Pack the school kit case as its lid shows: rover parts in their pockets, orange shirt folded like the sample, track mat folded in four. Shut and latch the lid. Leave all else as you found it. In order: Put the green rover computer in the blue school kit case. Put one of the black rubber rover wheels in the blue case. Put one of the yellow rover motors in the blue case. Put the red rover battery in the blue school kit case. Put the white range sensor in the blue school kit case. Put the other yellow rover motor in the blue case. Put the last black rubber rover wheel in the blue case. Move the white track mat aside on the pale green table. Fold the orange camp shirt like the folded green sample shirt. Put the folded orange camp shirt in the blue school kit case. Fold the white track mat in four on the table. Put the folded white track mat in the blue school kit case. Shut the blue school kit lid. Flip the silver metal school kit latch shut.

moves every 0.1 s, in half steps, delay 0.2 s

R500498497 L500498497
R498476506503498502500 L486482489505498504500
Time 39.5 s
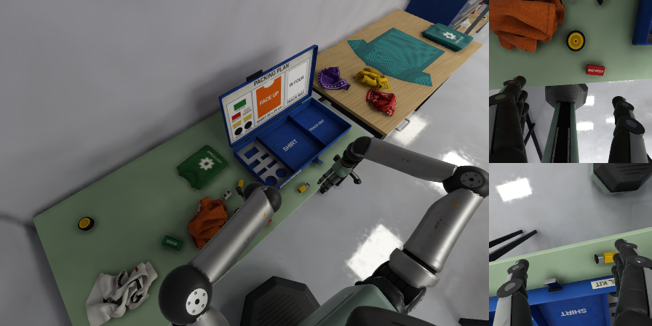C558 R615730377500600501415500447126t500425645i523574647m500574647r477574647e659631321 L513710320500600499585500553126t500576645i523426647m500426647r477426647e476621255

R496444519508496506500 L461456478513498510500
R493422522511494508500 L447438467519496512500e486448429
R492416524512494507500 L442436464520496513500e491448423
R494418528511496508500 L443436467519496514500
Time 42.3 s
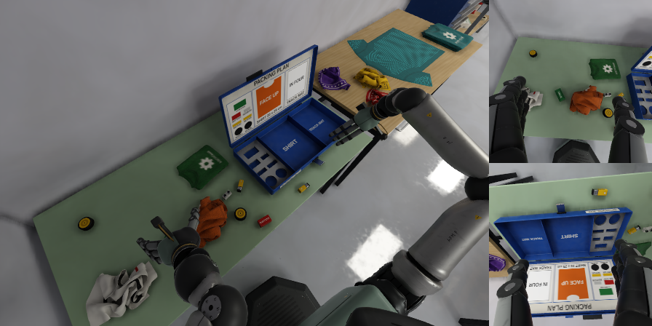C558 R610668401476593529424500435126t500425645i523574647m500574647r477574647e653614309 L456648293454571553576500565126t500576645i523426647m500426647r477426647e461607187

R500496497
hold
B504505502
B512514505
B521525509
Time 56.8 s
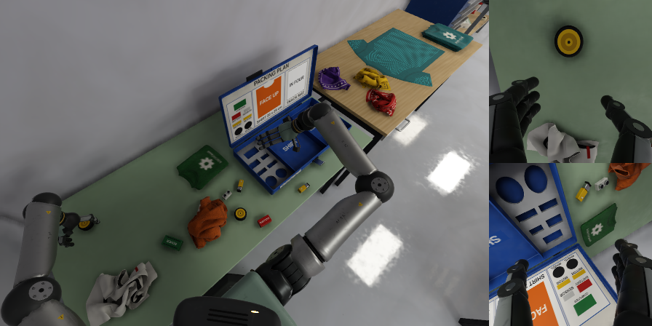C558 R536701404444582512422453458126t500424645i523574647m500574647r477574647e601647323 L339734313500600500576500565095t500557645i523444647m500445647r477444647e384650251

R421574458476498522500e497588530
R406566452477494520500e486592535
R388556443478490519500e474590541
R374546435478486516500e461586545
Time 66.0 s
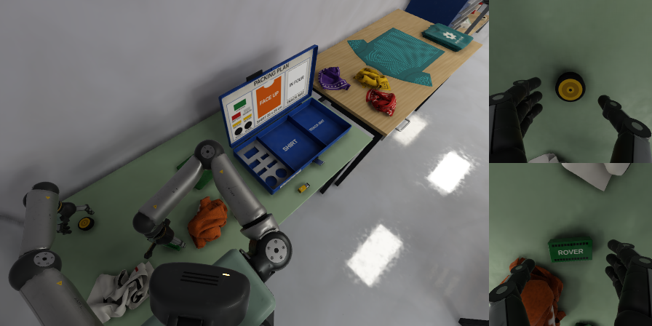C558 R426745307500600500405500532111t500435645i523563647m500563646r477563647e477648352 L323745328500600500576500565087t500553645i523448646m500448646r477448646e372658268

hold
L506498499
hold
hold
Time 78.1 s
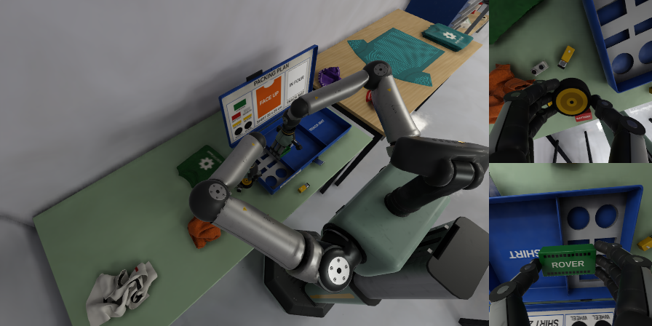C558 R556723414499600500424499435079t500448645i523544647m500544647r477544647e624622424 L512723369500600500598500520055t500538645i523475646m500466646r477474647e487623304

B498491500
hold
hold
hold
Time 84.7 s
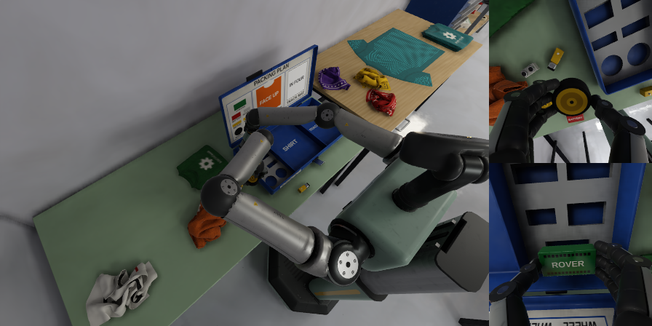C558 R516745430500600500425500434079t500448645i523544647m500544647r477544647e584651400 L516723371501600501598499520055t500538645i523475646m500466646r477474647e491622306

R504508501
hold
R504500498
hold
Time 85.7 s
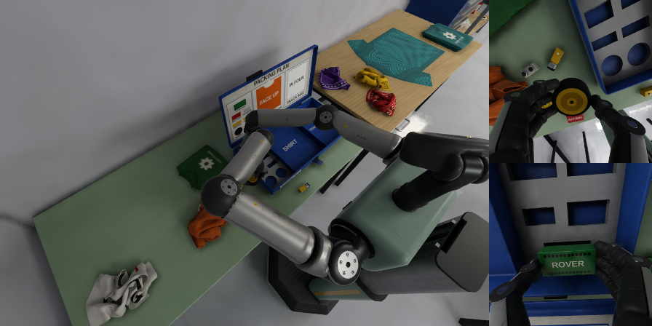C558 R516747430500600500425500434079t500448645i523544647m500544647r477544647e583653400 L516723371501600501598499520055t500538645i523475646m500466646r477474647e491622306

R504508498
R505508496
R507506498
R506506499
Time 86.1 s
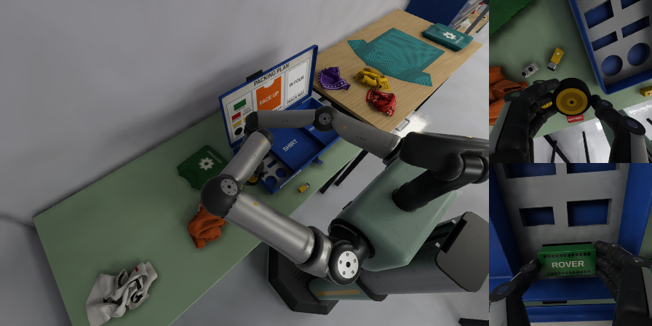C558 R516749430500600500425500434079t500448645i523544647m500544647r477544647e583655399 L516723371501600501598499520055t500538645i523475646m500466646r477474647e491622306

R506506499
R504506498
R504506498
R504508498
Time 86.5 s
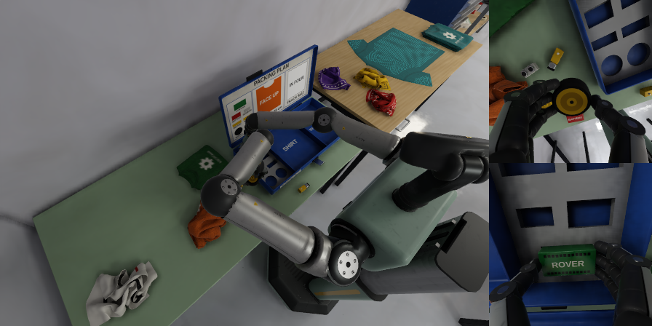C558 R516751430500600500425500434079t500448645i523544647m500544647r477544647e583656399 L516723371501600501598499520055t500538645i523475646m500466646r477474647e491622306

R506498499
hold
hold
hold
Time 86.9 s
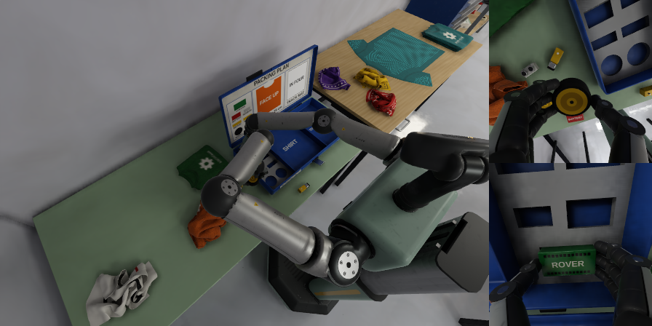C558 R516752430500600500425500434079t500448645i523544647m500544647r477544647e583656399 L516723371501600501598499520055t500538645i523475646m500466646r477474647e491623306

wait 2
Rt500514500i500493499m500493499r500493499
Rt500505501i500497500m500497500r500497500
Rt500499500i500501500m500501500r500501500
hold
Ri500501500m500501500r500501500
Rt500499500i500501500m500501500r500501500
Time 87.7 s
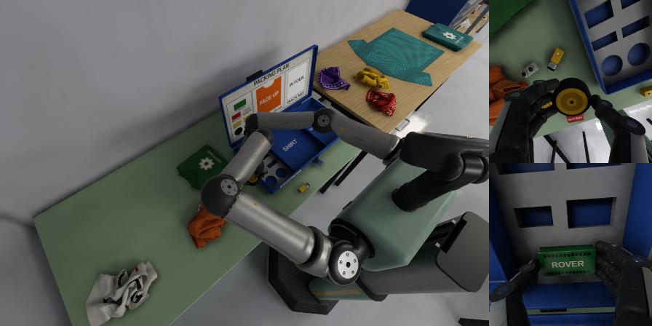C558 R516752430500600500425500434082t500445645i523545647m500545647r477545647e583656399 L516723371501600501598499520055t500538645i523475646m500466646r477474647e491622306

Rt500498500i500503500m500503500r500503500
Rt500495500i500507500m500508500r500509500
Rt500497500i500507500m500507500
Rt500499500m500504500r500505500
Rt500503500r500501500
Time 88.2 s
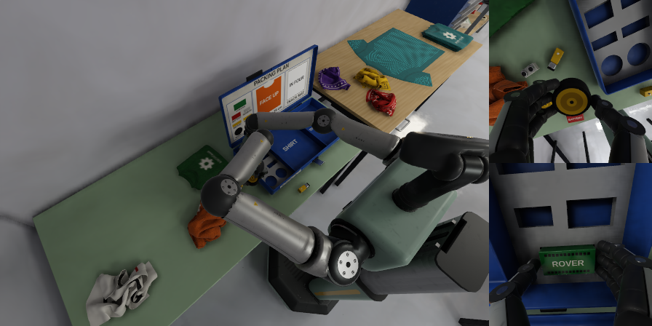C558 R516752430500600500425500434092t500442645i523551647m500552647r477552647e583656399 L516723371501600501598499520055t500538645i523475646m500466646r477474647e491622306

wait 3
R507494498
R508470496
R509440494
R509424494 Lt500487499r500509498
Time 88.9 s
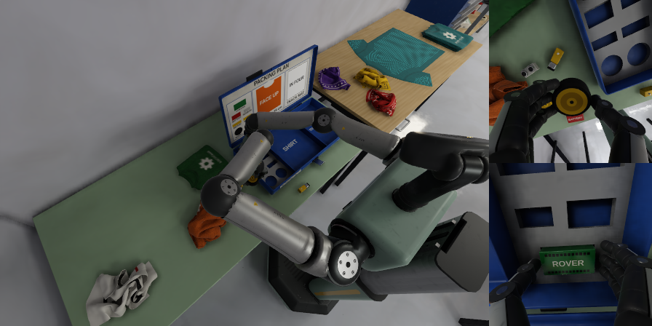C558 R516750430500600500425500434090t500445645i523553647m500552647r477553647e584654400 L516723371501600501598499520055t500538645i523475646m500466646r477474647e491622306

R509428494
R508456493
R505484496
hold
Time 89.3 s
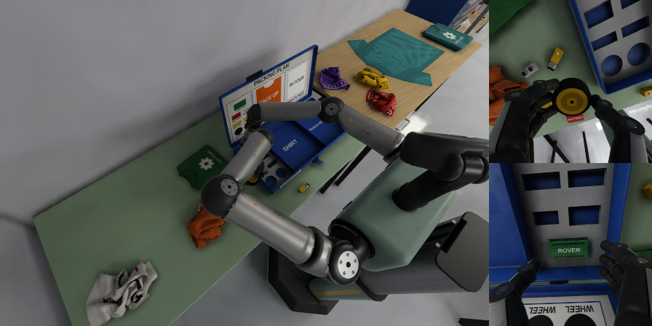C558 R517736429500600500425500434090t500445645i523553647m500552647r477553647e586644402 L516723371501600501598499520055t500539645i523475646m500467646r477475647e491622306

hold
R529498485500486500500t500502500i500499500m500499500r500499500
R554494468500472500500t500506500i500495500m500496500r500495500
R562490464499466502500t500509500i500492500m500492500r500492500
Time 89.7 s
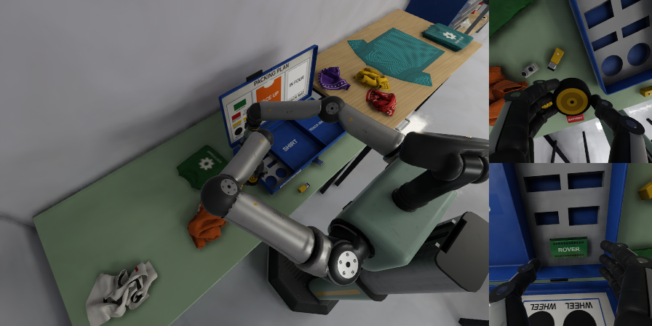C558 R519736427500600500428501431090t500445645i523553647m500552647r477553647e589642405 L515723371501600501598499520055t500539645i523475646m500467646r477475647e491623306

R561492463497466500500t500511500i500490500m500490500r500490500
R559494462498468499500t500509500i500489500m500489500r500489500e539470527
R558494463500468500500i500489500m500489500r500488500e539468522
R558492463500468500500t500505500i500495500m500495500r500495500
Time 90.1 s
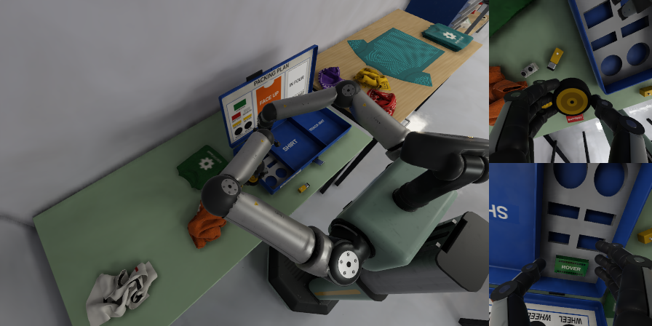C558 R532735419500600500448500415070t500455645i523542647m500542647r477543647e601634415 L516723371501600500598499520055t500539645i523475646m500467646r477475647e491622306

R558492463498468499500t500506500i500496500m500495500r500495500
R559494462498468499500t500504500
R558494463498468499500t500505500m500498500
R558494463498468499500t500503500i500498500m500498500r500498500
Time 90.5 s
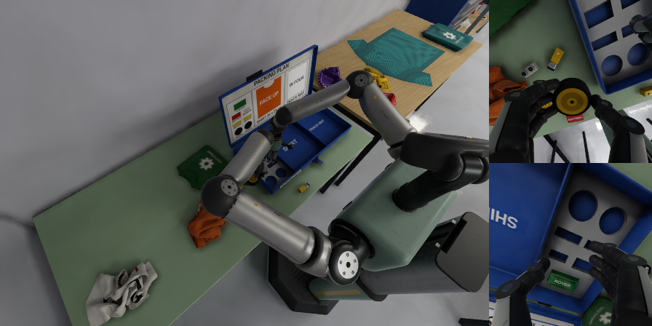C558 R544733411500600500471500404057t500461645i523536647m500535647r477535647e610628420 L516723371501600501598499520055t500539645i523475646m500467646r477475647e491623306

R558494463500468500500t500501500i500499500m500499500r500499500
R558494463500468500500t500502500i500499500
R558494463498468499500t500501500e526480505
R559504459498466499500
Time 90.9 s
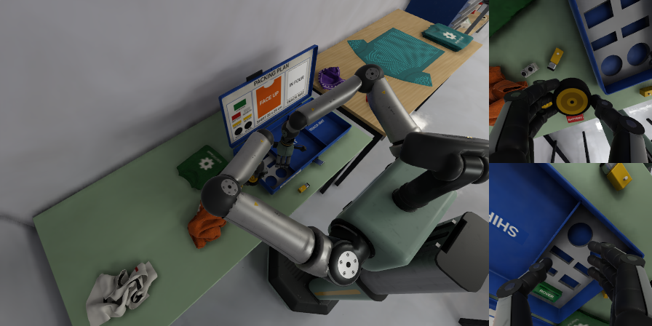C558 R556733403500600501495501400054t500463645i523535647m500534647r477534647e618624423 L516723371501600501598499520055t500539645i523475646m500467646r477475647e491623306

R559514452500466500500
R561518449500466500500
R562518452498466499500
R561518453498468499500e505502504
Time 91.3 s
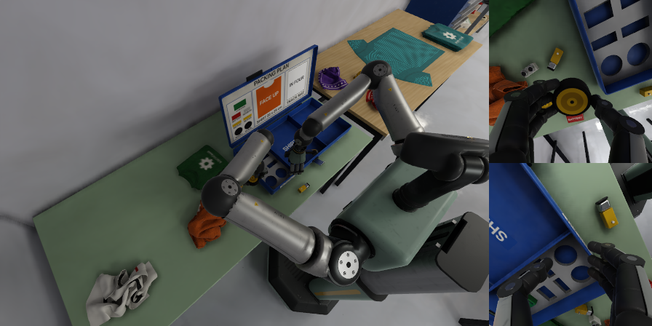C558 R569735393500600501521501402053t500463645i523534647m500534647r477534647e623622424 L516723371501600501598499520055t500539645i523475646m500467646r477475647e491623306

R560518450500466500500
R560518450500466500500
R557516455498470499500
R536508472498482499500
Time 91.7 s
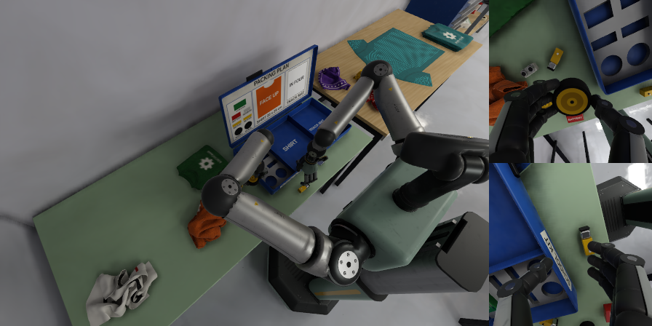C558 R582740382500600501546500411053t500463645i523534647m500534647r477534647e623623424 L516723371501600500598499520055t500539645i523475646m500467646r477475647e491623306

R513502490500494500500
hold
hold
hold
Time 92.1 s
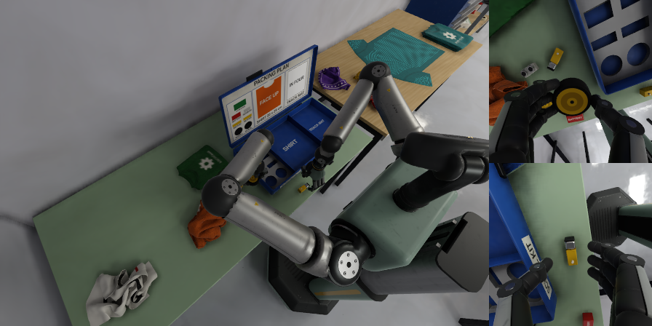C558 R586741379500600500553500415053t500463645i523534647m500534647r477534647e622624425 L516723371501600500598499520055t500539645i523475646m500467646r477475647e491623306

hold
hold
R498500499
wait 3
R501500498t500503500i500496500m500496500r500496500
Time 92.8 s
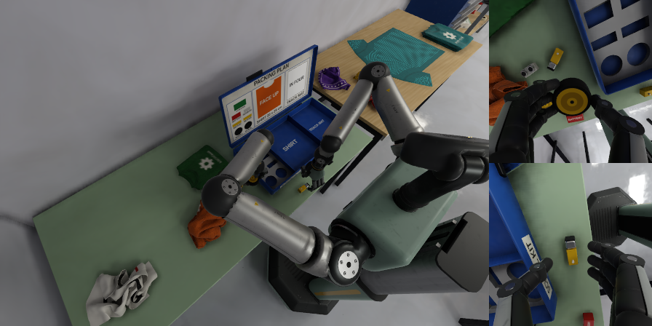C558 R586741379500600500553500415053t500463645i523534647m500534647r477534647e622624425 L516723371501600500598499520055t500539645i523475646m500467646r477475647e491623306

R500506497500498500500t500505500i500495500m500495500r500495500
R500510497t500505500i500495500m500495500r500495500
R500510497500498500500t500505500i500496500e491504498
R500508497500496500500t500503500i500498500
R498508496t500507499i500496499m500496499r500496499
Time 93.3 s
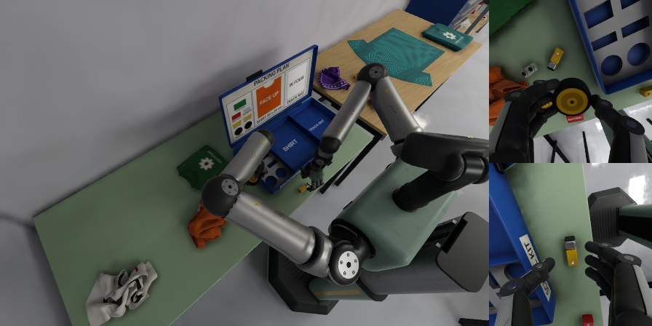C558 R586743378501600500554500416044t500468645i523529647m500529647r477529647e620625424 L516723371501600500598499520055t500539645i523475646m500467646r477475647e491623306

R501510496500498500500t500501500i500499500m500499500r500499500 Lt500486498i500507499m500507498
R500510497499498502500
R500510497499498502500t500499500m500501500
R501510496500498500500
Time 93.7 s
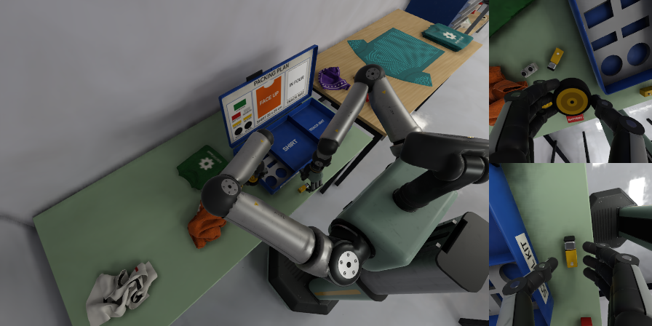C558 R585745378500600500556500417039t500471645i523527647m500527647r477527647e619627424 L516723371501600501598499520054t500539645i523475647m500467646r477475647e491623306

R501510496500496500500
R498508496
R498508496502498501500
R500510497502498501500
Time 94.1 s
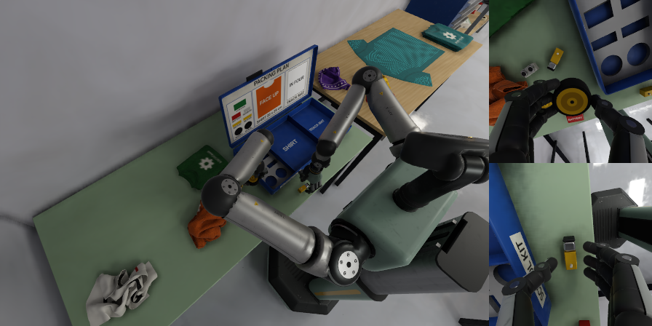C558 R585748377500600499558499418039t500471645i523528647m500528647r477528647e617629424 L516723371501600500598499520054t500539645i523475647m500467646r477475647e491623306

R500510497500498500500
R501510498
R501510498
R501510498
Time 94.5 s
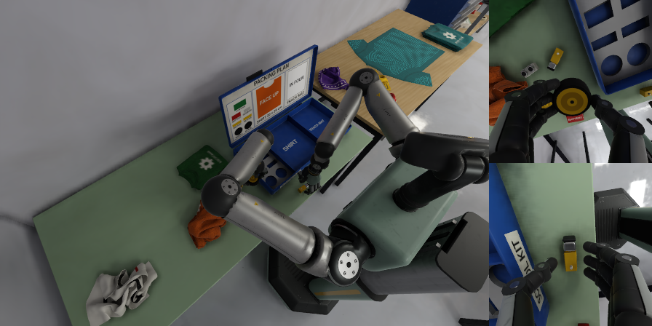C558 R584750377500600500559500419040t500471645i523528647m500528647r477528647e616631424 L516723371501600501598499520054t500539645i523475647m500467646r477475647e491623306

R503510500
R503510500
R501510498
R501510498
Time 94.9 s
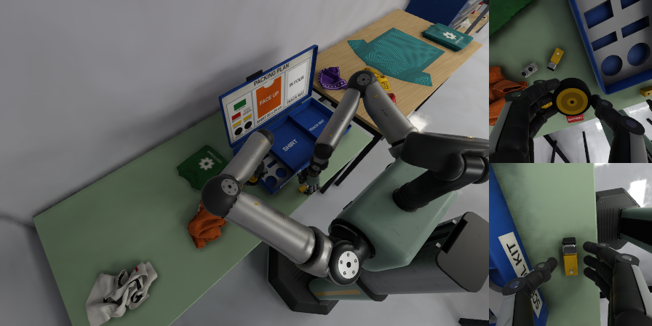C558 R584753377500600500559500419040t500471645i523528647m500528647r477528647e615633424 L516723371501600501598499520054t500539645i523475647m500467646r477475647e491623306

R501508498
hold
hold
hold
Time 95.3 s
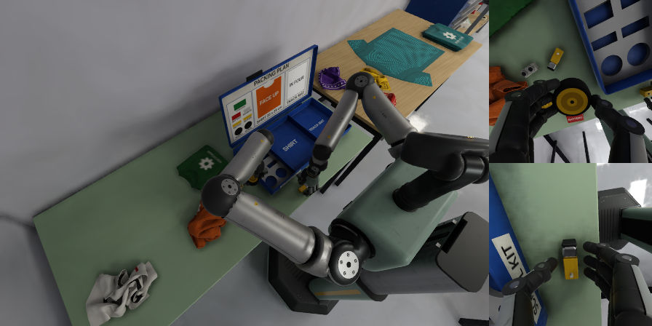C558 R584755377500600500559500419040t500471645i523528647m500528647r477528647e614635425 L516723371501600501598499520054t500539645i523475647m500467646r477475647e491623306

Rt500502500i500497500m500497500r500497500
Rt500505500i500495500m500495500r500495500
Ri500495500r500495500
Rt500504500i500495500m500495500r500495500
Rt500504500i500495500m500495500r500495500
Rt500504500i500495500m500495500r500495500
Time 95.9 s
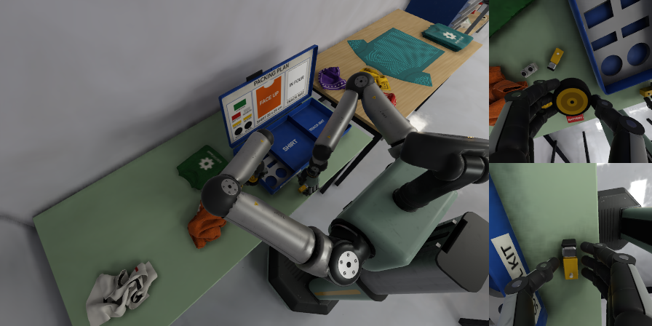C558 R584755377500600500559500419031t500475645i523523647m500523646r477523647e614635425 L516723371501600501598499520054t500539645i523475647m500467646r477475647e491623306

Rt500504500i500495500m500495500r500495500
Rt500504500i500495500m500495500r500495500
Rt500504500i500495500m500495500r500495500
Rt500499500i500499500m500495500r500499500
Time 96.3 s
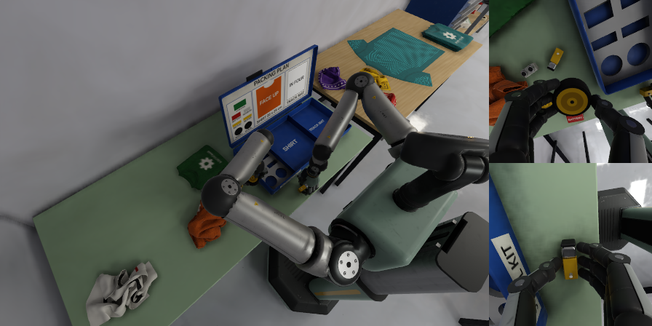C558 R584755377500600500559500419021t500479645i523517647m500518647r477517647e614635425 L516723371501600500598499520054t500539645i523475647m500467646r477475647e491623306

Rt500503499i500498499m500499499r500498499
Rt500507497i500497498m500498498r500497498
Rt500512496i500495498m500496498r500495498
hold
hold
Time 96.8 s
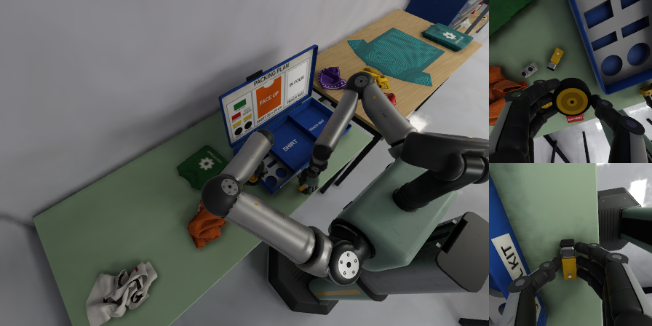C558 R584755377500600500559500419019t500479645i523515646m500516646r477515646e614635425 L516723371501600500598499520054t500539645i523475647m500467646r477475647e491623306

R500470500
R499440502i500494498e522448494
R498430503
R495434504
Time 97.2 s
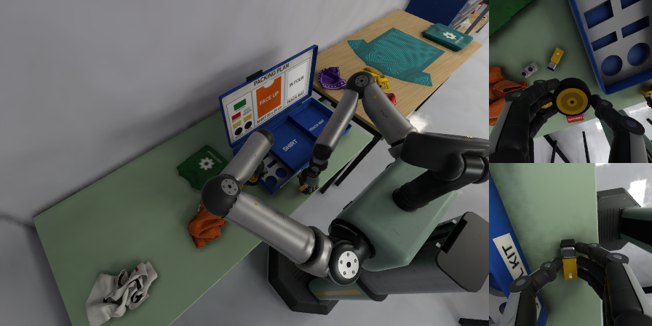C558 R584750377500600500559500419018t500480644i523516646m500516646r477516646e616629424 L516723371501600500598499520054t500539645i523475647m500467646r477475647e491623306

R481450516500498500500
R465468529500496500500
R458478536500496500500
R457480537500494500500e502488494
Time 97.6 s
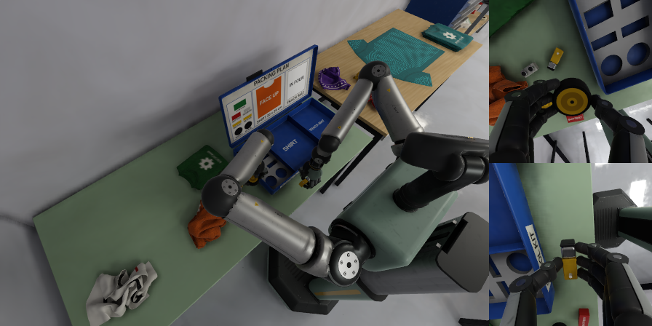C558 R581738380500600500560500420018t500480644i523515646m500516646r477516646e622621423 L516723371501600501598499520054t500539645i523475647m500467646r477475647e491623306

R454486541e495492494
R453494542500496500500e491504498
R453500542e485508496
R451500545502498501500
